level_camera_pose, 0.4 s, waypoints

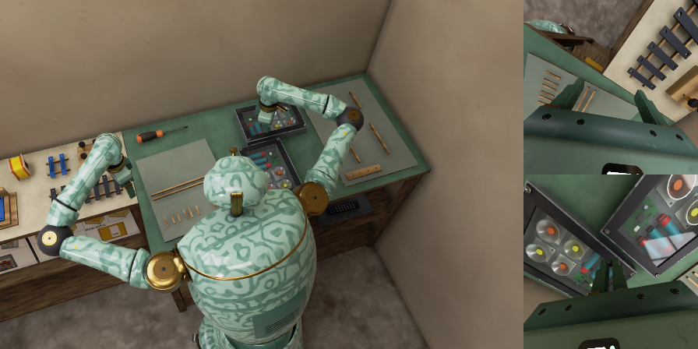R 80 1248 995, 1 100 -1, -27 -1 -96, 8. L -403 1222 714, 0 100 0, -67 0 74, 90. Base. Camera 2138, 4 85 53, 100 -5 0
R520812499501600499473499404008 L399806428500600500433500574090 B500500500

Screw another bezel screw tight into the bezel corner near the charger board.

R503812517500600500545500411000
